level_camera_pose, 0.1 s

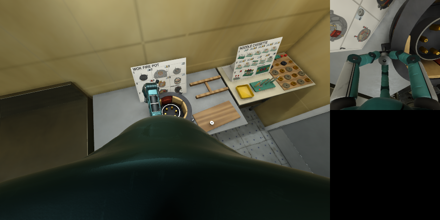R -107 780 443, 0 100 0, 41 0 -91, 25, tips 0 -22 152, 18 10 152, -17 10 152. Base. Camera 911, 0 91 41, 100 0 0
R473695361500600500541500409025t500500500i500500500m500500500 B500500500

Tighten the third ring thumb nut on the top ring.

R473695361500600500565500424027t500499499i501500499m499501499
